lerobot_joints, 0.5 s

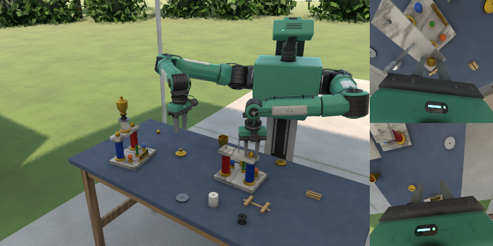R joints 122 64 -115 101 -76 92 -37, 559 -416 273, 0 0 -100, 94 -33 0, 44. L joints 97 4 -97 90 97 -84 -78, 524 -108 173, -1 0 -100, -29 96 0, 34. Torso joints 535. Base. Camera 1739 16 869, -86 -30 -42, -32 95 -3
{"right_j1.pos": 122.0, "right_j2.pos": 64.3, "right_j3.pos": -114.9, "right_j4.pos": 100.7, "right_j5.pos": -76.4, "right_j6.pos": 91.8, "right_j7.pos": -37.2, "right_grip.pos": 40, "left_j1.pos": 96.8, "left_j2.pos": 4.1, "left_j3.pos": -96.5, "left_j4.pos": 89.6, "left_j5.pos": 97.0, "left_j6.pos": -83.9, "left_j7.pos": -78.2, "left_grip.pos": 31, "t1.pos": 534.9, "forward.pos": 0.0, "left.pos": 0.0, "turn_left.pos": 0.0}

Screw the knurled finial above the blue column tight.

{"right_j1.pos": 121.6, "right_j2.pos": 64.3, "right_j3.pos": -115.0, "right_j4.pos": 100.8, "right_j5.pos": -76.6, "right_j6.pos": 91.4, "right_j7.pos": -37.2, "right_grip.pos": 40, "left_j1.pos": 97.5, "left_j2.pos": 3.9, "left_j3.pos": -97.9, "left_j4.pos": 89.7, "left_j5.pos": 97.6, "left_j6.pos": -82.6, "left_j7.pos": -26.5, "left_grip.pos": 28, "t1.pos": 538.8, "forward.pos": 0.0, "left.pos": -0.2, "turn_left.pos": 0.0}
